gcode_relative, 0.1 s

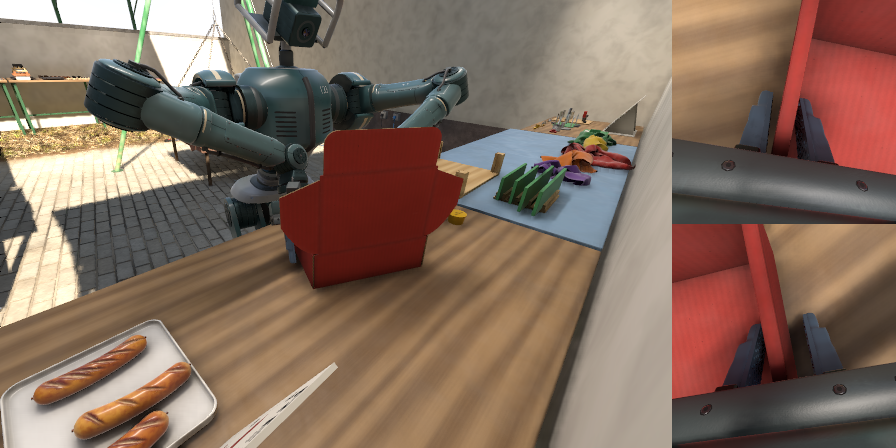R 397 -180 29, 48 -15 -87, -28 -96 1, 36. L 471 58 27, 49 -5 -87, -28 -95 -11, 22. Base. Camera 874 -466 398, -70 55 -46, 60 80 3

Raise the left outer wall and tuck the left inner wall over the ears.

T1 G91 G1 X-0.4 Y0.1 Z0.0
T2 G91 G1 X0.0 Y-1.0 Z2.9 A-3.2 B-0.2 C0.2 S34.3
